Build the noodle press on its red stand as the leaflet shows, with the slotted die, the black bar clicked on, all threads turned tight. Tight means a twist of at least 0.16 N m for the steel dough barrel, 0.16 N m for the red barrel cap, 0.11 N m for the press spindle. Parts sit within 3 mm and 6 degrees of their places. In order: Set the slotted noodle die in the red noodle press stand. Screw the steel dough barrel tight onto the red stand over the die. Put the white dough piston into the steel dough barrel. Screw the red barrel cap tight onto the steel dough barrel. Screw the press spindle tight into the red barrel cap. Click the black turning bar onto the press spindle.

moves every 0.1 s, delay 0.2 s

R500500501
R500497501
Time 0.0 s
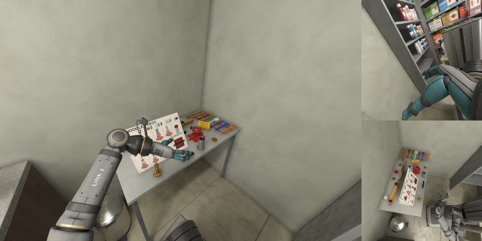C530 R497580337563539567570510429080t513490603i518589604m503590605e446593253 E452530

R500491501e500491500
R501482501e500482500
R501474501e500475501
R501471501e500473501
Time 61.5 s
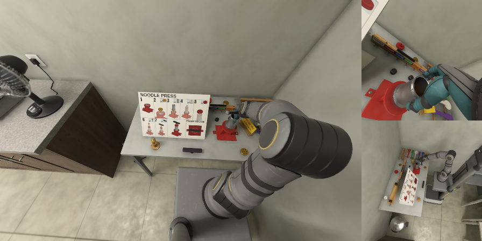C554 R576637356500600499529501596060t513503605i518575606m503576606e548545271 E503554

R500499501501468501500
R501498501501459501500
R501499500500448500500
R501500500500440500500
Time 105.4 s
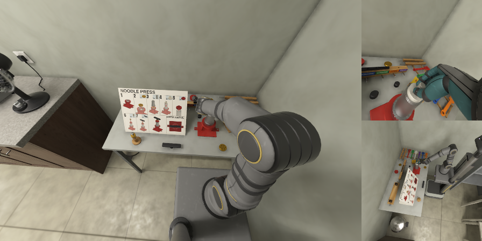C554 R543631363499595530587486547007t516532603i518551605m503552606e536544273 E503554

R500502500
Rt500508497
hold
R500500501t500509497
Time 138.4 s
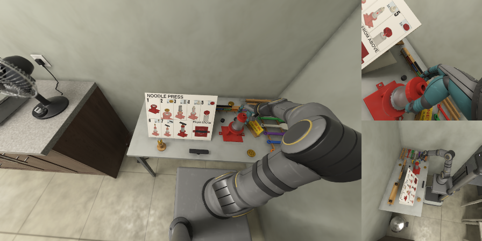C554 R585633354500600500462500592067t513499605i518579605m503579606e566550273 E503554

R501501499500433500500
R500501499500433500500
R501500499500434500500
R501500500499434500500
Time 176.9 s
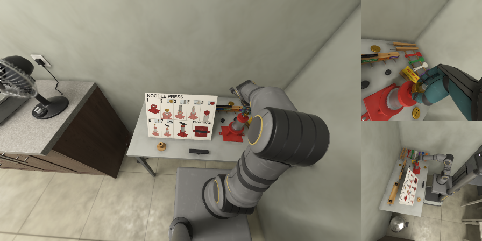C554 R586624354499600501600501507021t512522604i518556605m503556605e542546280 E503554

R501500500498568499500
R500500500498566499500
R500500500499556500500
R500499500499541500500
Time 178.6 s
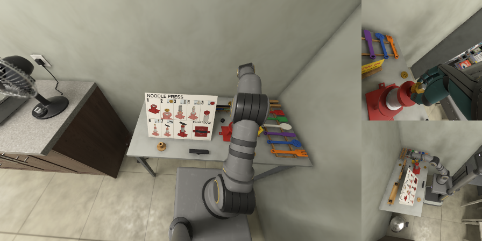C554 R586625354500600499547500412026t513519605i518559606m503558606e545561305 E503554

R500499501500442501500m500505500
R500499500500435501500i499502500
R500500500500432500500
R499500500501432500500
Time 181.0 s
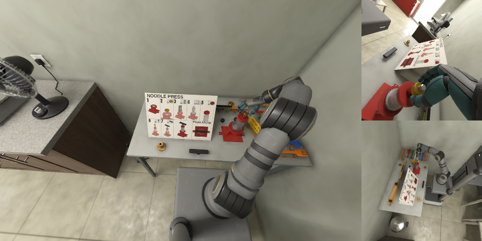C554 R586625354500600500400500507037t513515605i517564606m503564606e563560297 E503554

hold
hold
hold
Rt499503500i500497500m500497500
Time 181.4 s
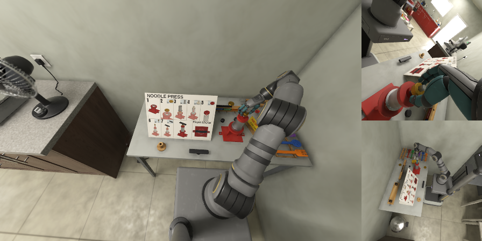C554 R586625354500600500401500485037t513515605i517564606m503564606e565564300 E503554

R501500501t499506500i500494500m500494500
R501500501500501500500
Rt500505500i500494500m500494500
R500500500500502500500t500504500i500494500m500494500
R500500500500502500500t500499500i500494500m500494500
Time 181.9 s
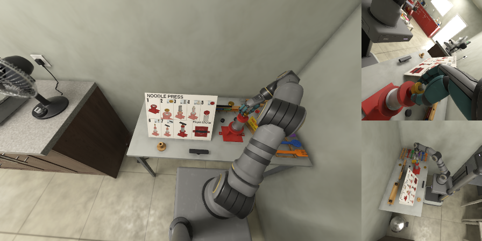C554 R586625354500600500401500486026t512520605i517558606m503558606e565564300 E503554

R500499500500504500500i500499500m500494500
R500500500500507500500t501509498i500494498m500497498
R500500500500517500500t502518495i500489496m500496497
R500500500499528500500t503525492i500485495m501494496e491486488
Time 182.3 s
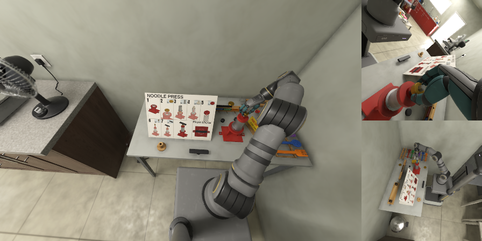C554 R586624354500600500400500491023t512519605i517556606m503554606e565563299 E503554

R500499500500545500500t502520494i499488496
R499499501500558500500
R499499500500566499500t503520494i499487496
R500499501500567500500t504522493i499486495m500493497
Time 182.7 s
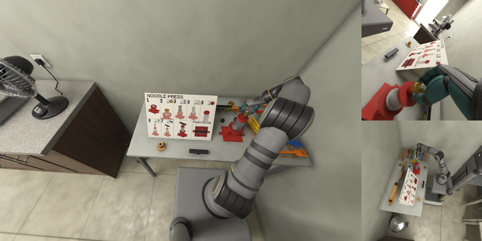C554 R586625354500600500409500541021t512521604i518555605m504555605e560555292 E503554

R500500501500568500500
R500500500500566500500
R500499500500558499500m500493498
R500499500500548499500
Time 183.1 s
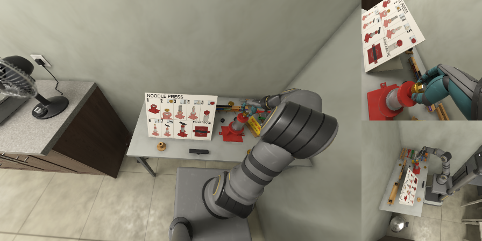C554 R586625354499600499473501596020t512521604i517555605m503555605e549546277 E503554

R500500500500541499500
R500500501500537499500
R499500501500535500500
R499499501500533500500
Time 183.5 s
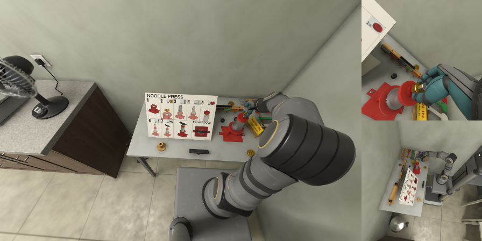C554 R586625354499600499531501595020t512522604i517556605m503555605e544544268 E503554

R499500501499533499500
R500500501499536499500
R500500502499544499500
R501499502499551499500
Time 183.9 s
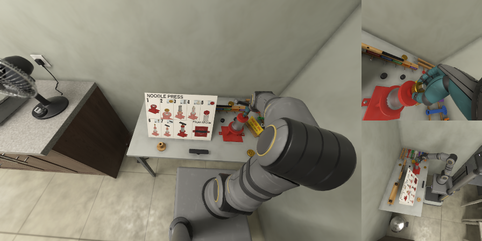C554 R585625354498600500568501573020t512523604i517556605m503555606e543544268 E503554

R501499502499559498500
R501499501499564498500
R501499501499567498500
R501499501499568499500
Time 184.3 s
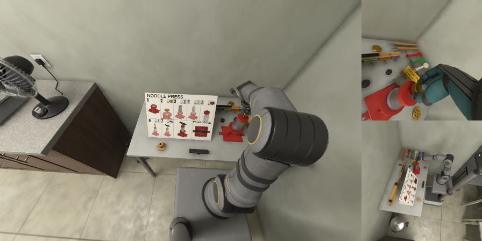C554 R586625354499600501600501510020t513522604i517556605m503555606e541546280 E503554

R501499501498569499500
R501500500498567500500
R500500500498557500500
R500499500499543500500
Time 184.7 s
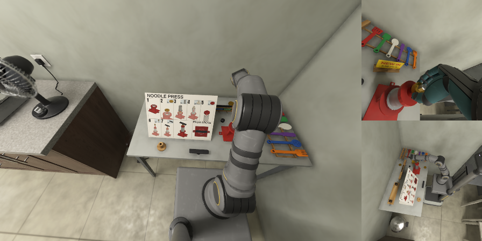C554 R586625354500600500571501430020t513522604i517556605m503555606e542557299 E503554

R500499500499525500500
R500499501499511500500
hold
hold
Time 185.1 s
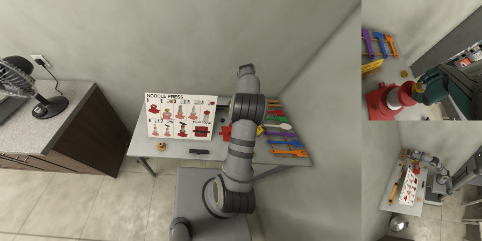C554 R586625354500600500538500407020t513522604i517556605m503555606e545563306 E503554

hold
Rt501512497i500491498m500495498
R501499500500499500500t500501500i500499500m500499500
R501499500500496500500t500499500i500501500m500501500
R500499500500492500500t500499500i500501500m500502500
R500500501500482500500t500498500i500502500m500502500
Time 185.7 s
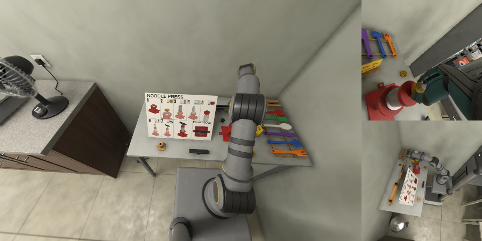C554 R586625354500600499539499408023t513521605i518557606m503556606e545563306 E503554

R500500501500471500500t500498500i500502500m500503500
R501500500501455500500t500493500i500507500m500507500
R500499500501442500500t500495500
R500499500500435500500i500504499m501504499
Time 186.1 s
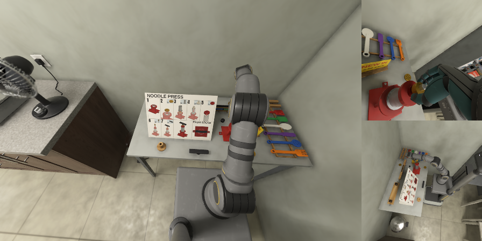C554 R586625354500600500568500427029t513518604i518561606m503560606e542558300 E503554

R499499500500433500500
R499500501500432500500
R499500501500433501500
R499500500500440500500
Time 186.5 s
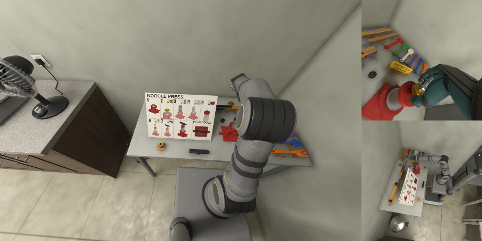C554 R586625355500600500600500504037t513515604i518564605m504564605e541547282 E503554

R500500500500448501500
R500500500500453501500
R501499501501459500500
R501499500501464500500
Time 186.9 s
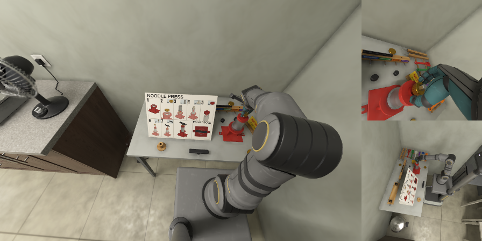C554 R585626354499600498573502569037t513515604i518565605m504564605e543544270 E503554

R501500500500466500500
R501500500500467500500
R500500501500463500500
R500499501501458500500
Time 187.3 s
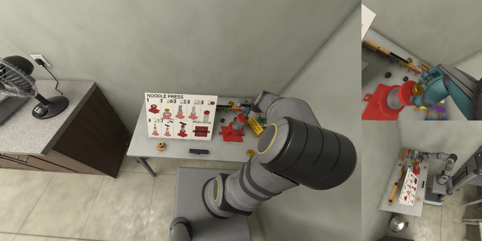C554 R586625354499600499536502593037t513515604i518565605m504564605e544544269 E503554

R500499502501454501500
R500499501501447501500
R500499501501440500500
R500500500501434500500
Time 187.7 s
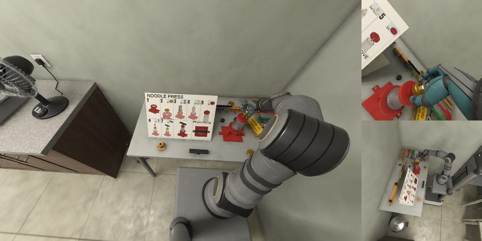C554 R586625354500600499479501598037t513515604i518565605m504564605e549546276 E503554

R500500500501431501500
R501501499500431501500
R501501499500432501500
R500500499500442501500
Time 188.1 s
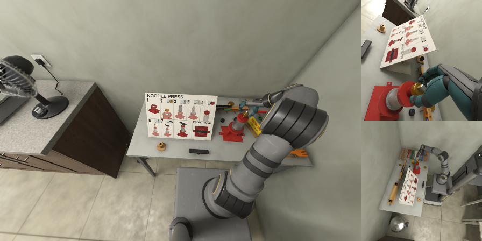C554 R586625354500600500412500547037t513515604i518565605m504564605e559554290 E503554

R500499500499456501500
R500499500499474500500
R500500500500488500500
hold
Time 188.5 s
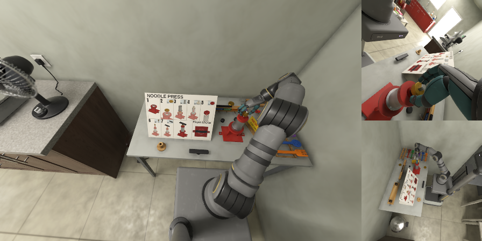C554 R586625354500600499401500488037t513515604i518565605m504564605e565564300 E503554

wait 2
Rt500503500i500499500m500499500
R500499500500501500500t500506500i500496500m500495500
hold
R501499500500502500500t500505500i500496500m500495500
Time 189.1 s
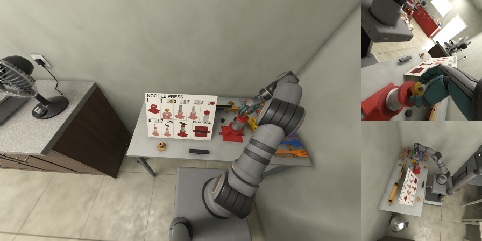C554 R586625354500600500401500485035t513516604i518564605m504563605e565564300 E503554

Rt500499500i500496500m500495500
R500500500500502500500t500499500m500495500
R499500500500503500500i500497500m500495500
R500500500500507500500i500497501m500501500
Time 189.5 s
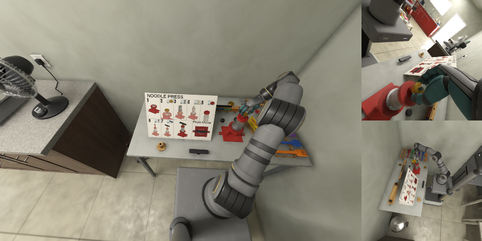C554 R586625354500600500401500487026t513519605i518559605m504557605e565564300 E503554

R500500500500517500500i500497501m500501500
R500500500500529500500i500496500
R500499500500545500500t500505499i500497499m500498499
R500499500500557499500t501512498i500493498m500495499
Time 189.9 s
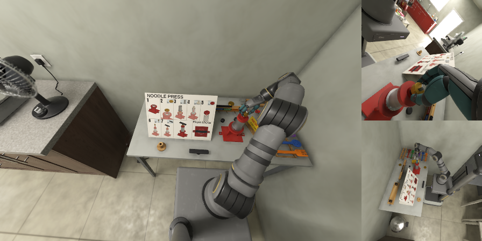C554 R586625354500600500400500502025t513518605i518556606m504557605e564561297 E503554

R500500501500565499500t501511498i500494498m500496499
R500500501500568500500t501511498i499492498m500496499
R500500501500568500500t502513496i499491497m500495498
R500500500500566500500t502516496i499490497
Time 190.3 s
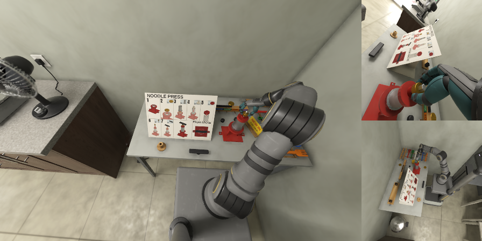C554 R586625354500600500427501568022t512521604i518555605m504555605e555550284 E503554

R501500500500558500500t503518495i499489496m500494498
R501500500500548500500t503519494i499487495m500493497
R501500500500541499500t503519494i499486495
R501500500500538499500m501492497
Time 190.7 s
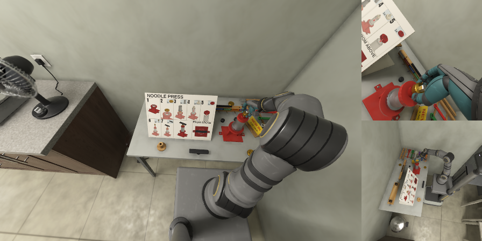C554 R586626354499600499499501600021t512522604i518555605m503555605e546544271 E503554

R500499501500535499500
R500499501500533500500
R500500501499532500500
R500500501499535499500
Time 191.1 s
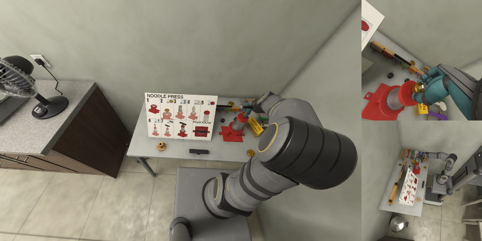C554 R585626354499600500546501589020t512522604i518555605m504556605e543544268 E503554

R501500501499543499500
R501499501499550498500
R502499500499558498500
R502499500499564498500
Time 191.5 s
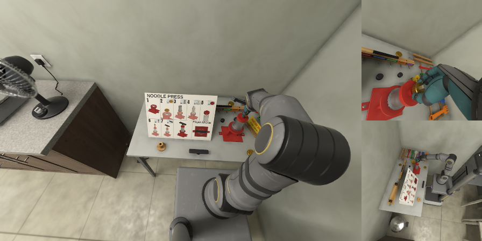C554 R585626354498600500582502557020t512522604i518555605m504556605e542544272 E503554

R501499500499568499500e493519553
R501499500499569499500
R501499500499568499500
R501500500499567499500
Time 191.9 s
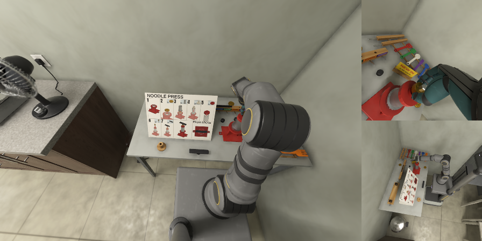C554 R586626354499600501598501478020t513522604i518555605m504555605e540550290 E503554

R500500500499557500500
R500499500499544500500
R500499500500526500500
R500499500500512500500
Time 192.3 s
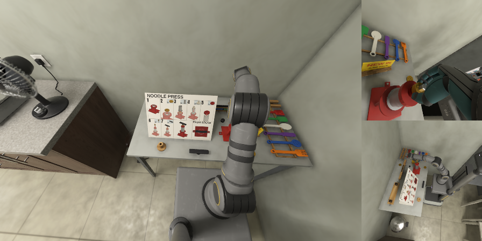C554 R586626354500600500552500415020t512522604i518555605m504555605e543562305 E503554

hold
hold
Rt502516495i500488496m500493497
R500499500500498500500t501507499i500495499m500497499
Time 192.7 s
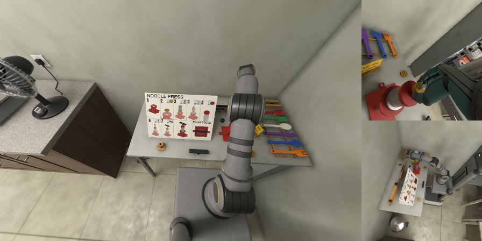C554 R586626354500600500537500407020t512522604i518555605m504555605e544564307 E503554

R500499500500495500500t500499500i500501500m500501500
R500499500500491500500t500499500i499501500
R500499500500482500500t500498500i499502500m500502500
R500500501500471500500t500498500i500502500m500502500
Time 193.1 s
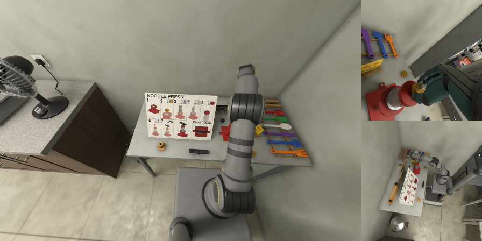C554 R586626354500600500542500409024t513520604i518557605m504557605e544563306 E503554

R500499501500455500500t500496500i500504500m500505500
R500499501500442500500t500495500i500506500m500507500
R500499500500435500500m500505500
R500500500500432500500i500503500
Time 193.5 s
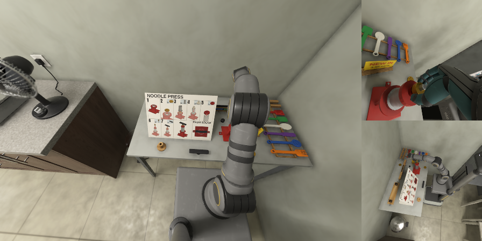C554 R586626354500600500581500442032t513517604i518561605m503561605e540555297 E503554

R499500500500432501500
R499500500500433501500
R499500500500440500500
R499500500501449500500
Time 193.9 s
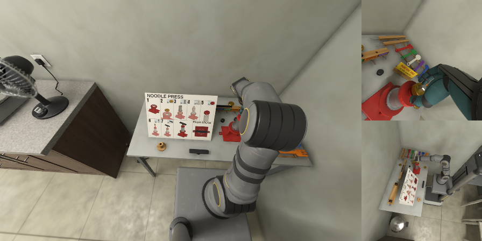C554 R586626355499600499597501525037t513515604i518564606m503564605e541546278 E503554

R500500501501455501500
R500500501500460501500
R501499500500464500500
R501499500500466500500
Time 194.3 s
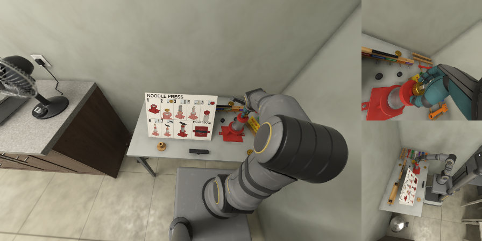C554 R585626354499600499564501577037t513515604i518564606m503564605e543544269 E503554

R501499500500467500500
R501500501500464500500
R500500501501459500500
R500499502502455500500
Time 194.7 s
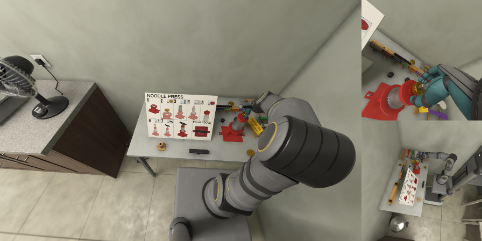C554 R586626354500600498526502596037t513515604i518564606m503564605e545544270 E503554

R500499501501447501500
R500499501501439501500
R500500500501434501500
R501500500501432500500
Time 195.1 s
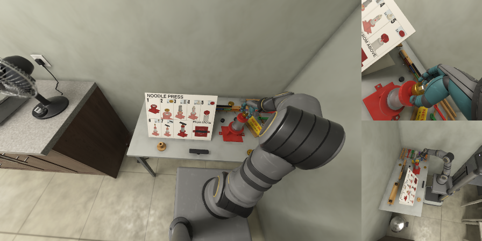C554 R586626354500600499462501592037t513515604i518564606m503564605e551547279 E503554

R500501499500431500500
R500501499500432501500
R500500499499441501500
R501500499499454501500
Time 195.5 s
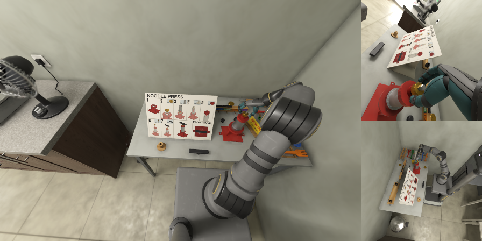C554 R586626354500600500404500529037t513515604i518564606m503564605e561557294 E503554

R501499500500472500500
R500499500500487500500
hold
hold
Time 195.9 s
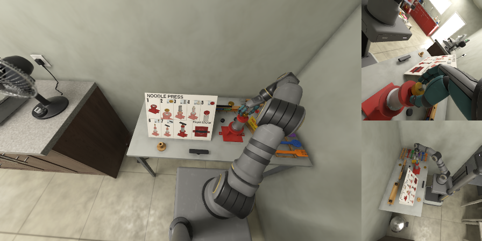C554 R586626354500600500401500486037t513515604i518564606m503564605e565564300 E503554

hold
R500500500t500505500i500496500m500496500
Rt500506500i500495500m500495500
R500500500500501500500i500494500m500495500
Rt500504500i500494500m500495500
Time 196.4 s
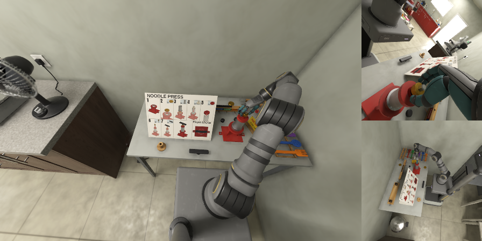C554 R586626354500600500401500485031t513518604i518561606m503561605e565564300 E503554

R500500501500502500500t500499500i500494500m500495500
R500500500500502500500i500494500m500495500
R500500500500504500500i500499500m500495500
R500500500500507500500t500505499i500496499m500499499
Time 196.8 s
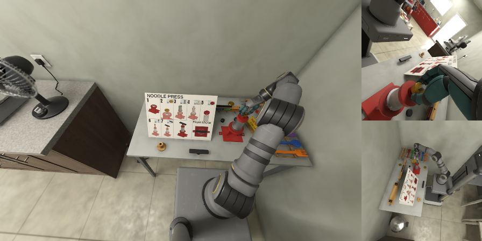C554 R586626354500600500401500487025t513518605i518556606m503556606e565564300 E503554

R501500500500517500500t501514497i500492497m500497498
R501500500500528500500t502520494i499487495m500494497
R500500501500545500500t502518495
R500500501500558500500i499487496
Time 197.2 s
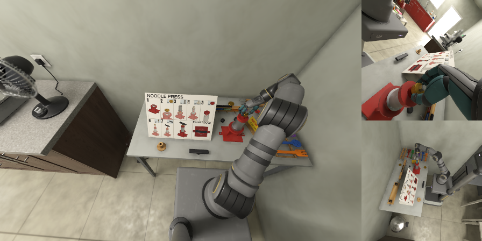C554 R586626354500600500400500507021t512521604i518554605m503555605e564561297 E503554

R500499501500566499500
R500500501500567499500t502519494i499486495m501493497
R500500501500568500500t502521494i499485495
R500500500500566500500
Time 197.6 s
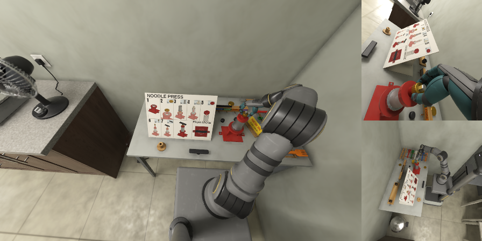C554 R585626354500600499435501576021t512521604i518554605m503554605e555550284 E503554

R501500500500557500500t503521494m500493498
R501500500500547499500
R501500500500540499500
R500500500500537499500
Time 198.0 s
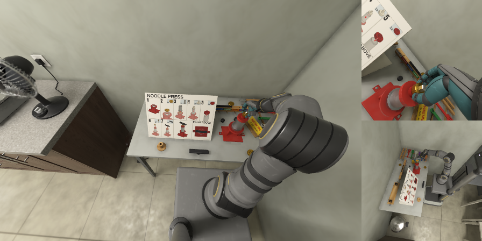C554 R586626354499600499505501600020t511522604i518555605m503555605e546545272 E503554

R500500500500534500500
R500500500499532500500
R500500501499531500500
R500500501499534499500
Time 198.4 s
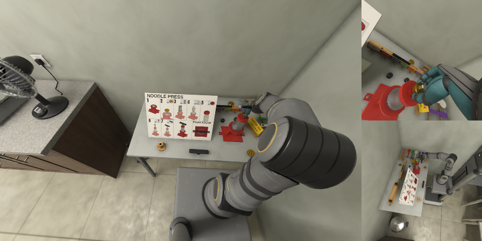C554 R585626354499600500549501587020t511522604i518555606m503555605e543544268 E503554

R500500500499541499500t505519494m501491496
R501500500499549498500
R501500500499556498500
R501500501499563498500
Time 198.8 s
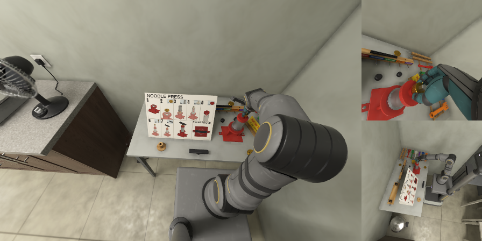C554 R586627354498600500585502553020t512522604i518555606m504555605e542544272 E503554

R501500501498567499500
R501500500498568499500
R500500500498568499500
R500500500499568499500m500493497
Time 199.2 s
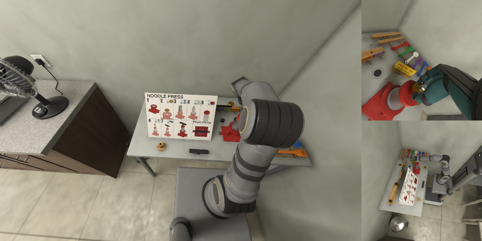C554 R586627354499600501596501473020t513522604i518555606m504555605e541550289 E503554

R500500500499561500500
R500500500499548500500
R500500501499530500500
R500500501499514500500
